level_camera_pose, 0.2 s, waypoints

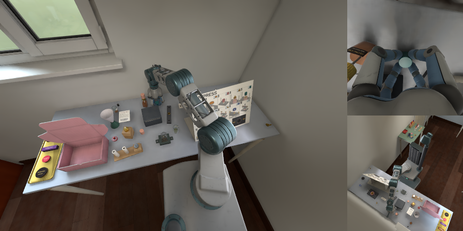R -130 729 644, 0 100 0, 91 -1 -41, 26, tips 0 -22 157, 23 0 157, 0 23 158, -22 0 157. Base. Head -6 54. Camera 1555, 0 81 58, 100 0 0
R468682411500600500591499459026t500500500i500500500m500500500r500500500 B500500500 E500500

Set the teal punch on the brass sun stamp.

R468681411500600500591499459011t500507497i490500496m500488495r509500496
